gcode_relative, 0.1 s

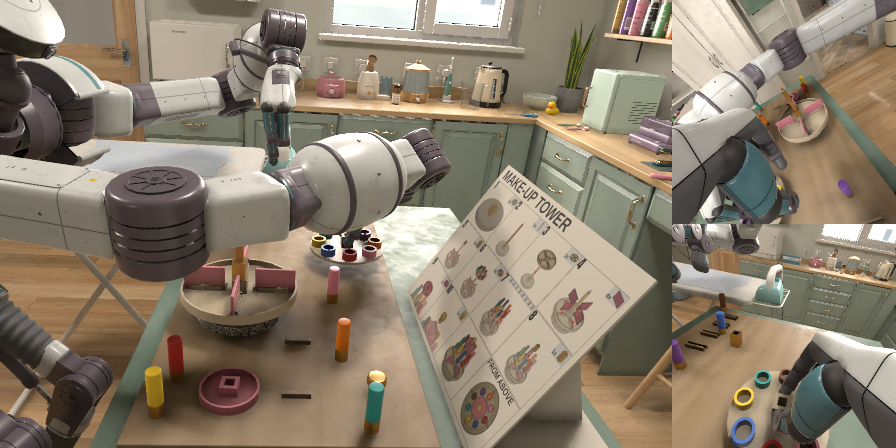R 739 217 912, -37 -7 -93, -21 98 1, 8, tips 21 37 153, 24 76 155, 9 54 81. L 567 227 1060, 0 0 -100, -39 92 0, 19, tips 21 -30 153, 23 -86 155, 9 -54 93. Camera 907 -739 1343, -19 90 -39, 97 23 7

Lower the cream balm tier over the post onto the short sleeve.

T1 G91 G1 X0.0 Y0.0 Z0.0 A0.0 B0.0 C0.0 S0.0
T1 M100 (middle) 0.0 1.0 -0.4
